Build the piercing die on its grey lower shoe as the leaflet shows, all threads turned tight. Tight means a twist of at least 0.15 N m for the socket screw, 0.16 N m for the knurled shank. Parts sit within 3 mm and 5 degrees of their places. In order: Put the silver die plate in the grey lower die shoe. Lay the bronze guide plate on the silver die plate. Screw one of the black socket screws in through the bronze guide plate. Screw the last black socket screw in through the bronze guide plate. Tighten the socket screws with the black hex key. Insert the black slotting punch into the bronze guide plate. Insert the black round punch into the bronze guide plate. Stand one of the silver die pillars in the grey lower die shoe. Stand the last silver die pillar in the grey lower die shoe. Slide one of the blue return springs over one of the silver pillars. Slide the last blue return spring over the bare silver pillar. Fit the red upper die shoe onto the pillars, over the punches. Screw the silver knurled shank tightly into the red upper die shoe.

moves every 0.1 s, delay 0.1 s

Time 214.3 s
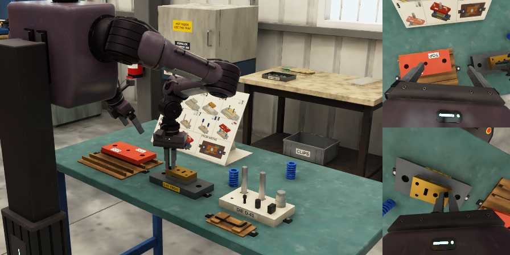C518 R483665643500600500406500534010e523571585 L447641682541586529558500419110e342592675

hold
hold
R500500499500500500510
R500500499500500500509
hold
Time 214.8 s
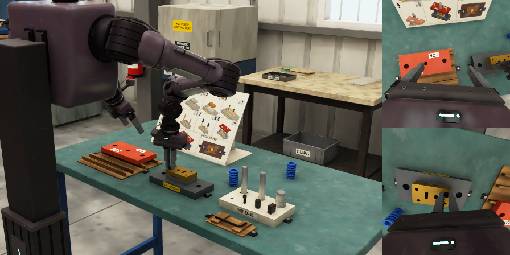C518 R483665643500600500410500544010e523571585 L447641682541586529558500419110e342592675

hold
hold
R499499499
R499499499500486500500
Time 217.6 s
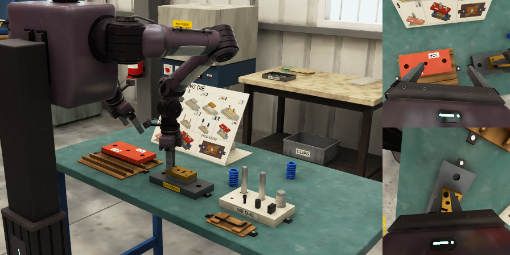C518 R483665643501600500514500599019e521548600 L447640682541586529558500419110e342593675

R500499499500479500500
R500499499500495500500
hold
hold
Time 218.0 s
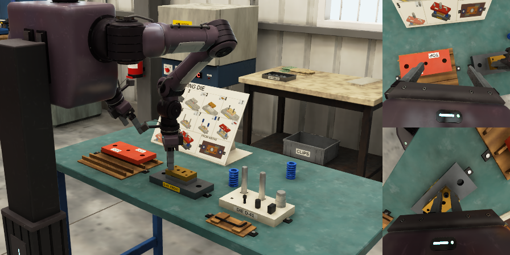C518 R483665643501600500484500599019e520545602 L447641682541586529558500419110e342593675

R500500499500500500480
hold
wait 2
R500499498
hold
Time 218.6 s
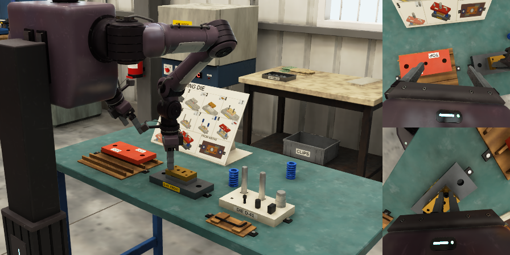C518 R483665643501600500484500599012e520545602 L447641682541586529558500419110e342593675

R500499499500514500500
R500499499500537500500
R500499499501553500500
R500499499501557500500
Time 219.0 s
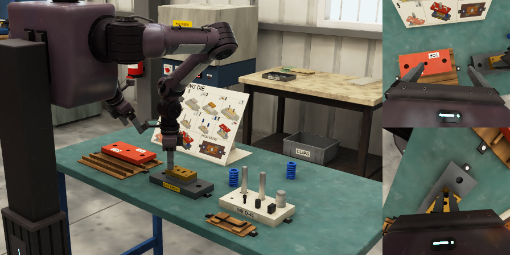C518 R483665643501600500510500599011e521548601 L447641682541586529558500419110e342593675

R500499499501558500500
R500499499500558500500
R500499499500558500500
R500499499500558500500
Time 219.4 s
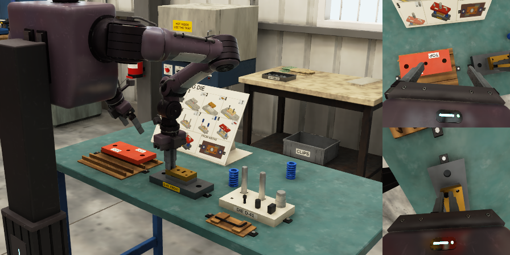C518 R483665643500600499583500556011e523556595 L447641682541586529558500419110e342593675

R500499499500559500500e501513492
R500499499500558500500
R500499499500558499500
R500499499500558499500
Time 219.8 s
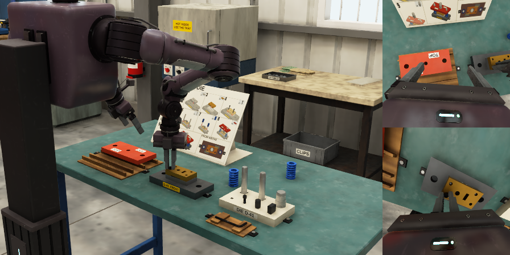C518 R482665643500600499596500471011e524562591 L446641682541586529558500419110e342593675

R500499499500558500500
R500499499500558500500
R500499499500558499500e498511494
R500499499500558499500
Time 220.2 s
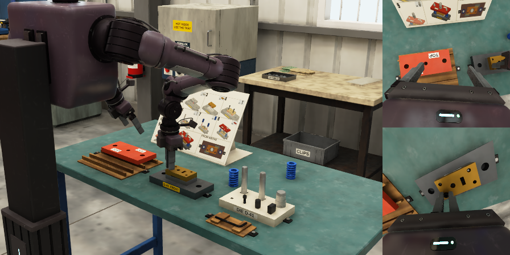C518 R482665643499600499538500407011e523569587 L447641682541586529558500419110e342593675

R500499499500558500500e499504498
R500499499500558500500e499501501
R500499499500558500500e500499502
R500499499500559500500e499501501
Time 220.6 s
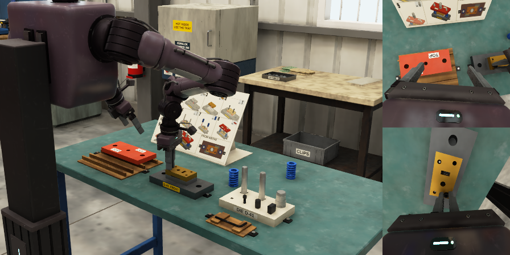C518 R482665643499600500452500412011e523572586 L447641682541586529558500419110e342593675

R500499499500558500500e499501500
R500499499500558500500e499501500
R500499499500558500500e500500501
R500499499500559500500e500500501
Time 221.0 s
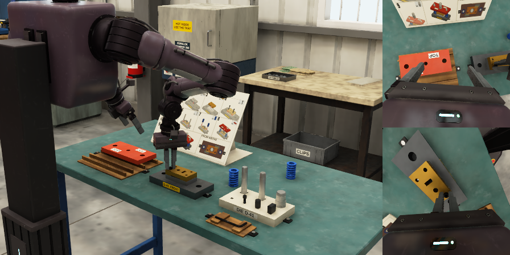C518 R482665643500600500402500482011e522572585 L447641682541586529558500419110e342592675

R500499499500545500500
R500499499500521500500
hold
R500499499500501500500
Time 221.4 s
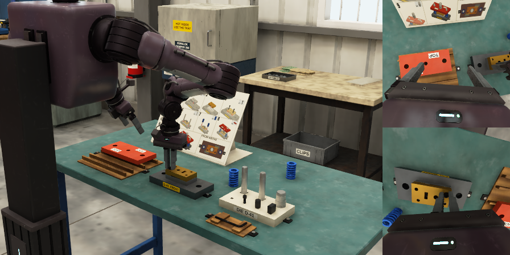C518 R483665643500600500410500543011e522573585 L447641682541586529558500419110e342593675

hold
hold
R500499499500500500510
R500499499500500500508
hold
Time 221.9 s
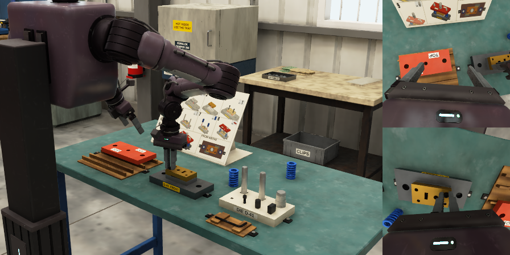C518 R483665643500600500410500544011e522573585 L447641682541586529558500419110e342593675

hold
hold
hold
R499499498500486500500
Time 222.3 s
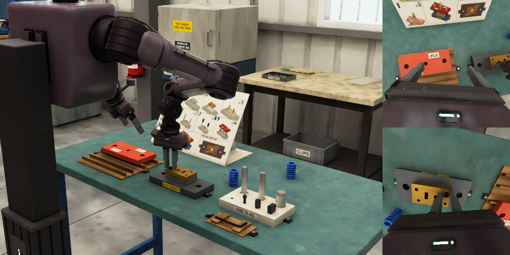C518 R483665643500600500410500544019e522573585 L447641682541586529558500419110e342593675

R499499499500463500500
R499499499500447500500e502487509
R500499499500442500500
R499499499501442500500
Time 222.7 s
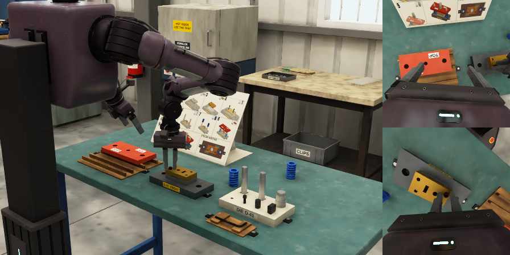C518 R482665643500600500400500498019e523570587 L447641682541586529558500419110e342593675

R499499499500442500500e501486509
R500500498500442500500
R500500499500442500500
R500499498500442500500e500484510
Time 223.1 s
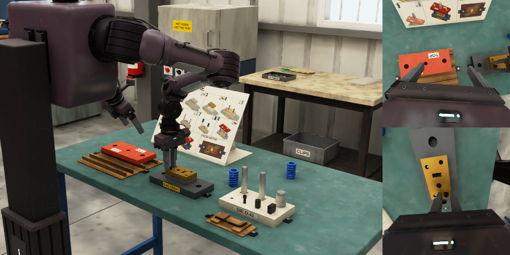C518 R482665643500600500439500421019e524564590 L447640682541586529558500419110e342592675

R500499499501442500500
R500499499500442500500
R499499498500442500500e497483512
R500499498500442500500
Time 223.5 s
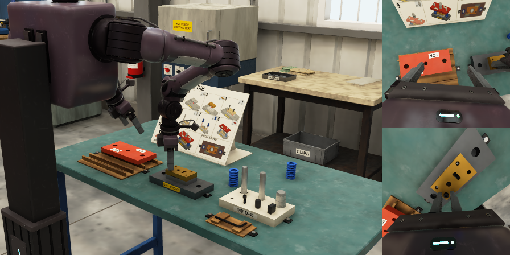C518 R482665643500600499522499403019e523557594 L447641682541586529558500419110e342592675

R500499499500442500500
R500499499500442500500
R500500499500442501500e497490507
R500500499500442501500e499498502
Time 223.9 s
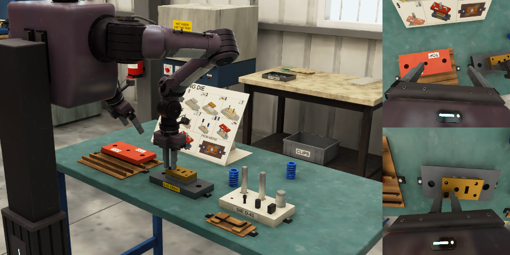C518 R482665643501600499590499456019e522550599 L447641682541586529558500419110e342592675

R501499498500442500500e500500500
R500499498501442500500e500499500
R500499499501442500500e500502499
R500499499500442500500e500500500
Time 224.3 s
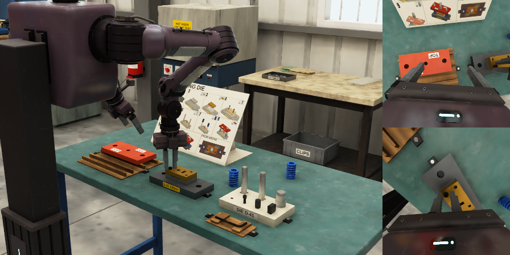C518 R483665642500600500591500542019e522549600 L447641682541586529558500419110e342593675

R500500499500441500500e499501501
R500500500500441500500e500501500
R500499499500442500500e498498503
R499499499500455500500
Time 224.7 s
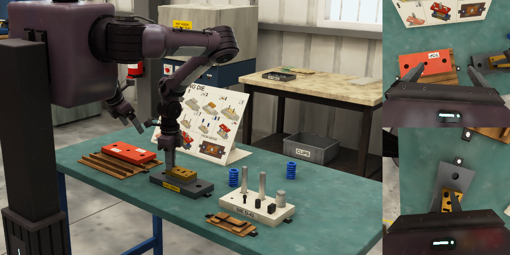C518 R483665643501600500525500597019e522549599 L447641682541586529558500419110e342593675

R499499499500479500500
R500499499500495500500
hold
hold
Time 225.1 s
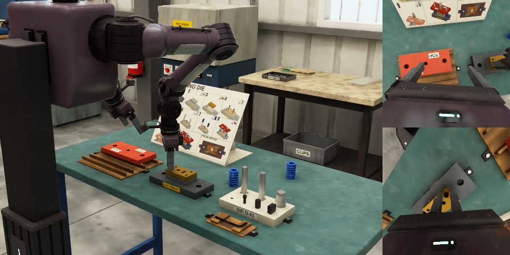C518 R483665643500600500484500599019e521547601 L447641682541586529558500419110e342593675

R500500499500500500480
hold
hold
hold
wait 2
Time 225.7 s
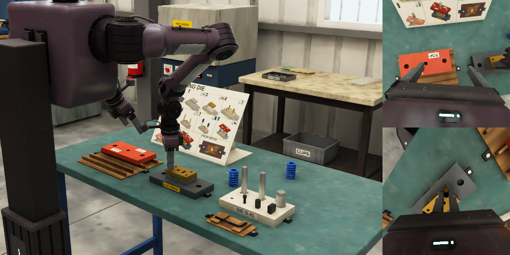C518 R483665643500600500484500599012e521547601 L447641682541586529558500419110e342593675

R500499499500514500500
R500500499500537500500
R500500499500553500500
R500500499501558500500
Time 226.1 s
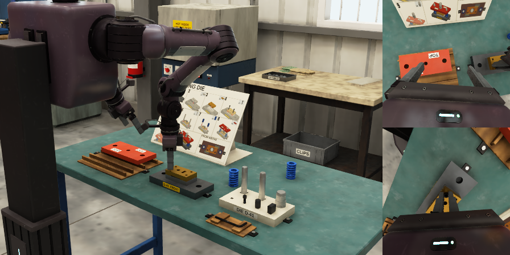C518 R483665643500600500510500599010e522550599 L447641682541586529558500419110e342593675

R500500499501558500500
R500500499500558500500
R500500499500558500500
R500500499500558500500
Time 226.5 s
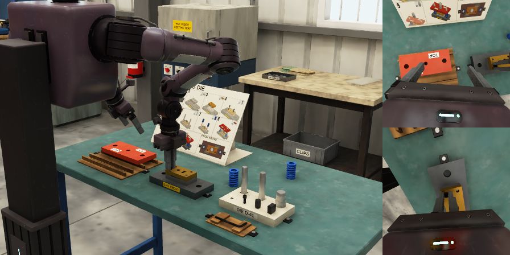C518 R483665643500600500583500556010e523557594 L447641682541586529558500419110e342593675

R500500499500558500500e500513493
R500500499500558500500
R500500499500558500500
R500500499500558500500
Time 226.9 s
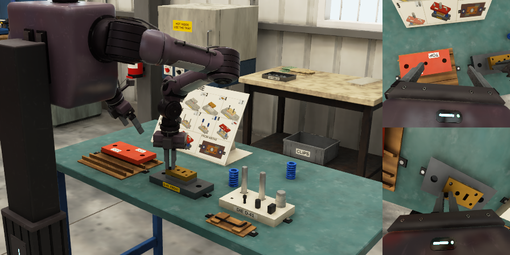C518 R482665643500600499596500471010e524564590 L446641682541586529558500419110e342593675

R500500499500558500500
R500500499500558499500
R500500499500558499500e497511496
R500500499500558500500e499502500
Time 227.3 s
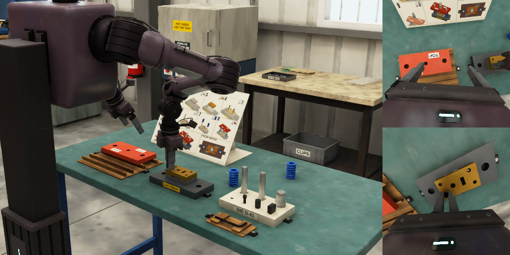C518 R482665643500600500538500407010e523571586 L447641682541586529558500419110e342593675

R500500499500559500500
R500500499500559500500e499501500
R500500499500558500500e500499501
R500500499500558500500e500499502
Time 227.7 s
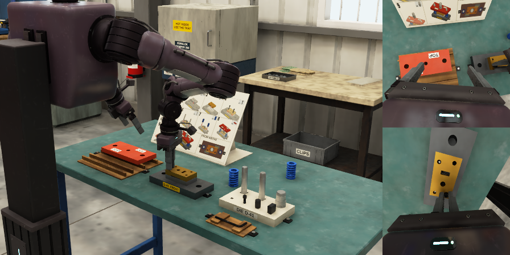C518 R482665643500600500452500412010e522572586 L447641682541586529558500419110e342593675

R500500499500559500500e499502500
R500500499500559500500e499500501
R500500499500559500500e499502500
R500500499500559500500
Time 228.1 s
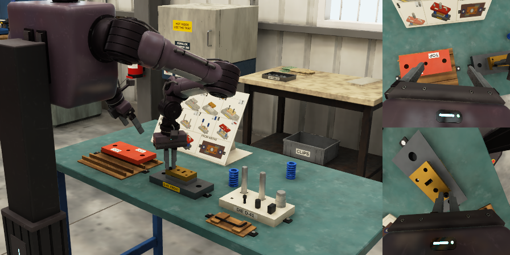C518 R482665643500600500402500481012e523572586 L447640682541586529558500419110e342593675

R500500499500546500500
R500500499500523500500
hold
hold
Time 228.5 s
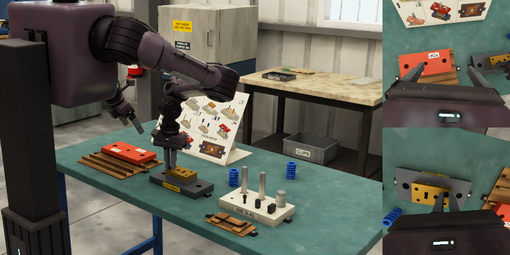C518 R483665643500600500410500543012e522575584 L447641682541586529558500419110e342593675

R500500499500500500514
hold
hold
hold
R500497498e502495502
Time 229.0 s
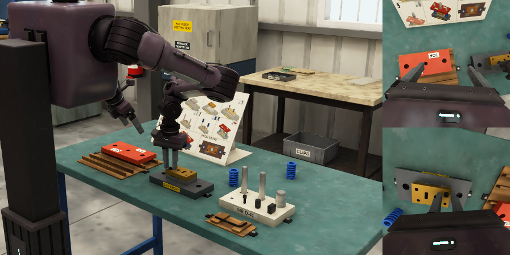C518 R483665643500600500410500543026e522575584 L447641682541586529558500419110e342593675

R501486497500494500500e508482503
R506475494501486500500e513469502
R517475485500474500500e518464491
R527480476500462500500e518470477
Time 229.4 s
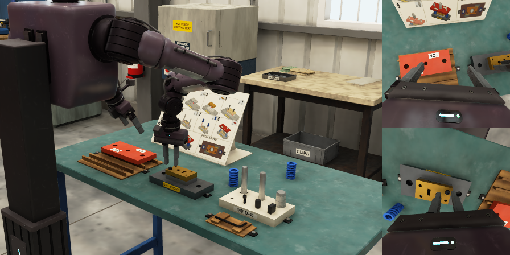C518 R484660642500600501406500534026e525568585 L447641682541586529558500419110e342593675

R531486473500456500500e516477469
R530492473500455500500e512481470
R528496476500455500500
R526498478499455500500
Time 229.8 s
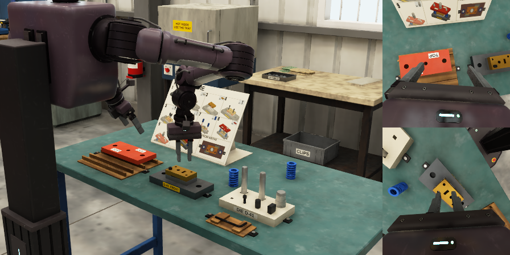C518 R497653631500600501404500473026e532556573 L447640682541586529558500419110e342593675

R524500479499455500500
R524500480500454500500
R523500480500454500500
R523500479500455500500
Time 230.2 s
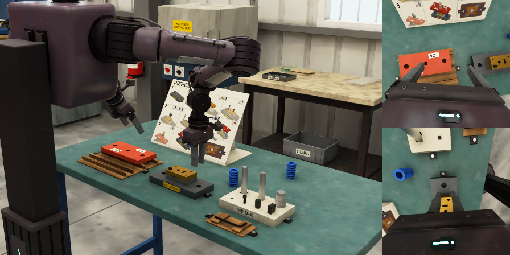C518 R508653622499600500443499418026e534551561 L447641682541586529558500419110e342593675

R523500479500455500500
R524500480501455500500
R523501480501455500500
R524501480500454499500
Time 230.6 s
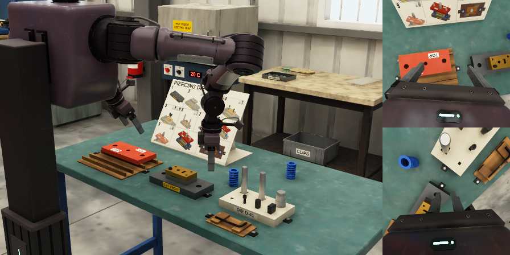C518 R519653614499600500508500400026e534548551 L447641682541586529558500419110e342593675

R524502479500454499500e498492486
R525504479500455500500
R527506478500455500500
R528509476500455500500
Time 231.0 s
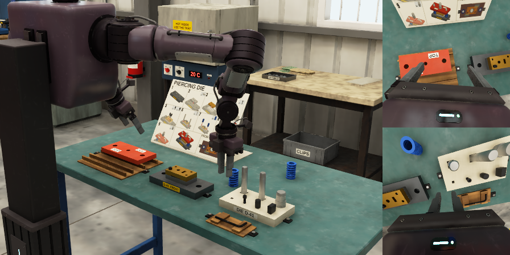C518 R530655605500600500570500428026e533545543 L447640682541586530558500419110e342593675

R527517476500456500500
R525524478500460500500
R515526486500473500500
R505522496500486499500e501511507
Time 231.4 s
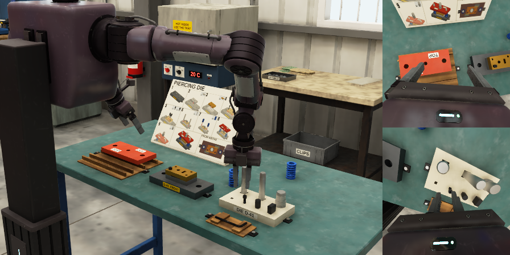C518 R542662594500600499599500485026e532546538 L447640682541586530558500419110e342593675

R499512500500494499500e500510503
R498503500
hold
hold
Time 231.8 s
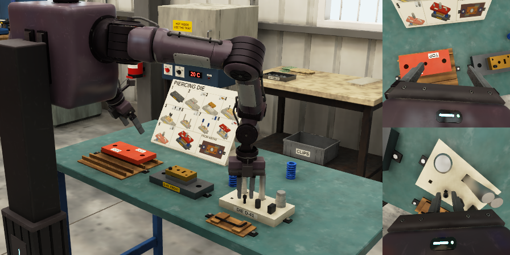C518 R544669593500600499600500498026e532549540 L447641682541586530558500419110e342593675

hold
hold
R498499501
R498498501
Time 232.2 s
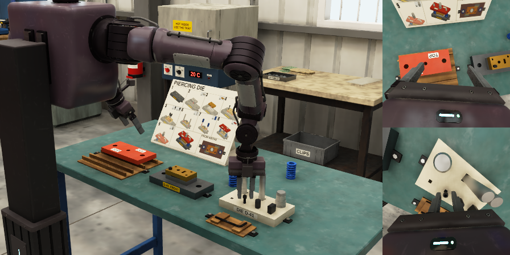C518 R544669593500600499600500498026e532549540 L447641682541586530558500419110e342593675

hold
hold
hold
R499499500500500500474
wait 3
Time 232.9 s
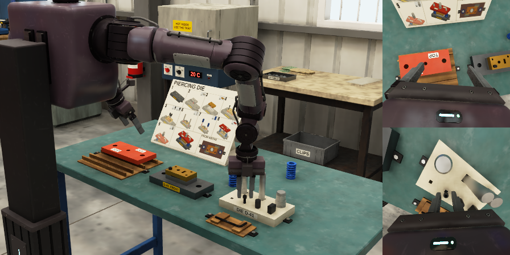C518 R544669594500600499600500498026e532549540 L447641682541586530558500419110e342593675

hold
hold
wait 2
R498494500
R498484500
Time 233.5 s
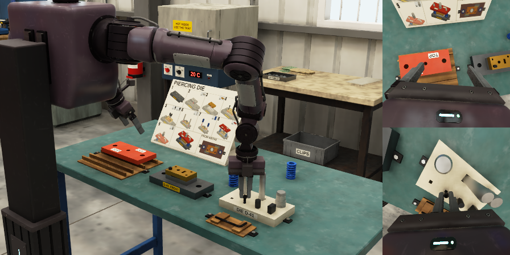C518 R544669594500600499600500498012e532549540 L447641682541586530558500419110e342593675

R496473502500496500500
R491466505500488500500
R480466514500477500500
R468471523500467500500
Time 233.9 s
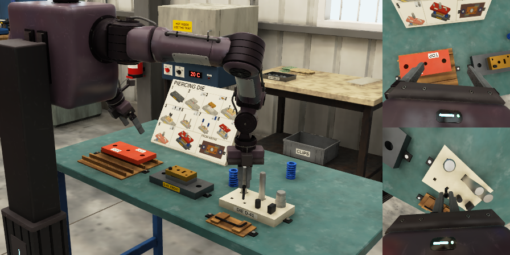C518 R542658595500600500600500507012e531546535 L447640682541586530558500419110e342593675

R462478529500462500500
R462485530500460500500e507492530
R463490529500459500500
R463493528500458500500
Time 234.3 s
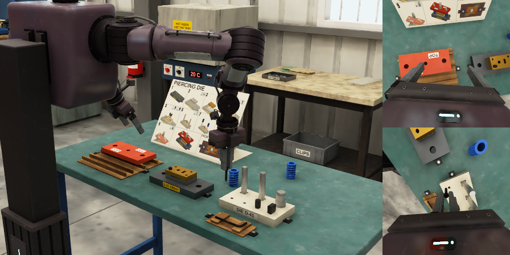C518 R527648606501600500581499558012e533542543 L447641682541586530558500419110e342593675

R462495528500459500500
R461496529500459501500
R460501530500460501500
R458507531500463500500e494501555
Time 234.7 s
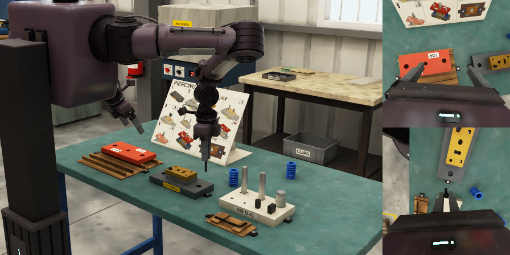C518 R511646619500600500530500595012e535541559 L447641682541586530558500419110e342592675

R465513526500471500500
R480518515500482500500
R492516504501492500500
R498508499
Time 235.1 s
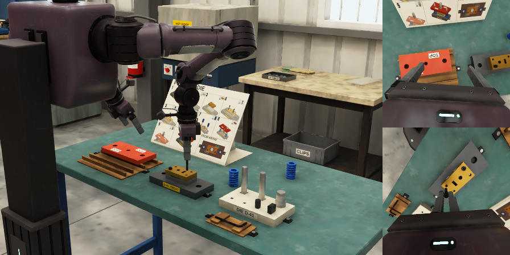C518 R497652630501600499487501599012e532543578 L446641682541586529558500419110e342593675

hold
R500499499500500500500
hold
hold
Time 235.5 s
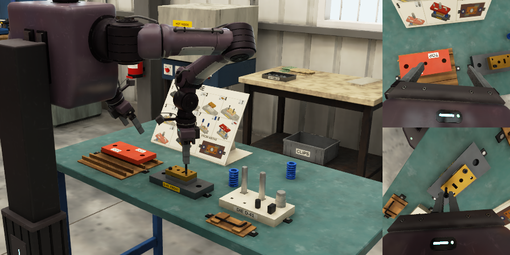C518 R497654630500600500484500599012e532544579 L447640682541586530558500419110e342593675

R500500499
hold
R500502498
R500503499
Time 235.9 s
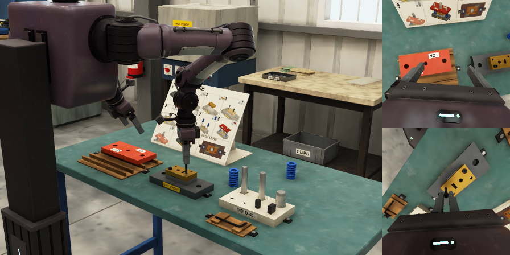C518 R497654631501600500484500599012e532545579 L447641682541586529558500419110e342593675

R500504499
R499505500
R499505500
R500505499
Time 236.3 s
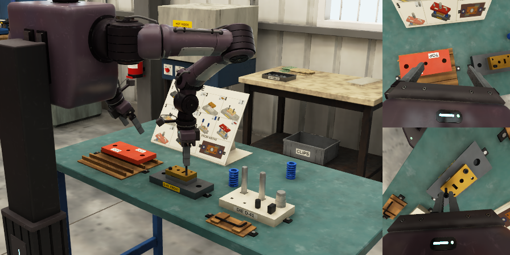C518 R497656631500600500484500599012e531545580 L447641682541586529558500419110e342593675

R500505498
R499505498
R499505499
R500505500
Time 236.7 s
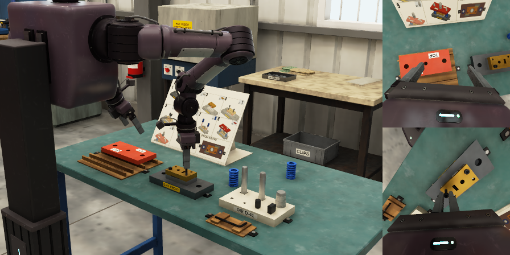C518 R497659630500600500484500599012e531547580 L447641682541586529558500419110e342593675

R500505500
R499505499
R499505498
R500504498
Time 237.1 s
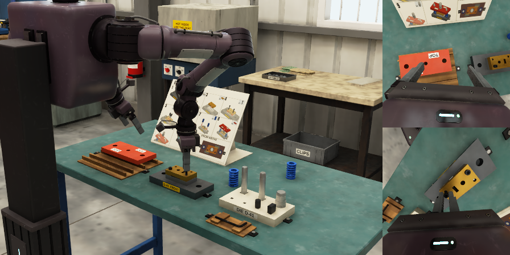C518 R497661631501600500484500599012e531548581 L447641682541586529558500419110e342593675

R500504499
R499505500
R499504500
R500501500500500500500
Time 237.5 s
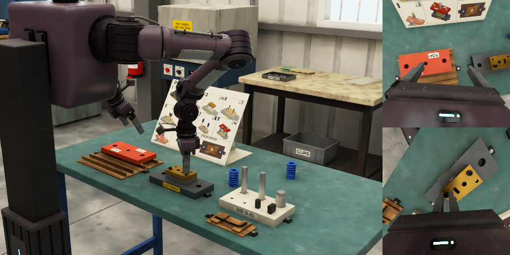C518 R497664630501600500484500599012e531550581 L447641682541586529558500419110e342593675

hold
hold
R499501500500525500500
R499501500500549500500
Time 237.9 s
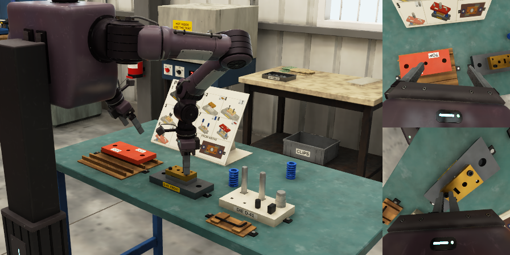C518 R497664630501600500484500599012e531550581 L447641682541586530558500419110e342593675

R499501500500558500500
R499501500500559500500
R499501500500559500500
R499500500500559500500e499511494
